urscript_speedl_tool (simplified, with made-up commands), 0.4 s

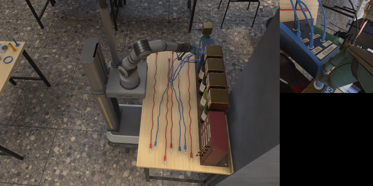R 356 1168 1044, 85 49 -21, 9 26 96, 1, tips 13 31 104, 19 42 105, 8 48 106. Base. Camera 1476, -5 85 52, 100 5 0

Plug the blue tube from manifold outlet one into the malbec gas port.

speedl(in_tool([0.012, 0.001, -0.022, 0.00, 0.00, 0.00]), a=5)
rq_move(255)
set_thumb([0.000, 0.000, 0.000])
set_index([0.000, 0.000, 0.000])
set_middle([0.000, 0.000, 0.000])
set_base([0.000, 0.000, 0.000])
